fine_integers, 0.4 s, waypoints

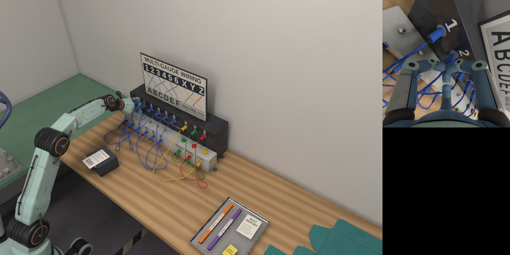R 757 130 157, 79 0 -61, 30 -87 40, 1, tips 0 -9 132, 5 4 130, -8 6 132. Base. Camera -121 -981 1186, 58 49 -65, 63 -78 -3
75716,13027,15671,25423,6725,12465,139,0,-946,13210,541,356,12971,-850,554,13220,0,0,0

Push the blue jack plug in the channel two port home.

76765,13012,15493,25417,6723,12469,0,0,-21,12614,-177,-63,12452,287,-165,12365,19,-11,-1
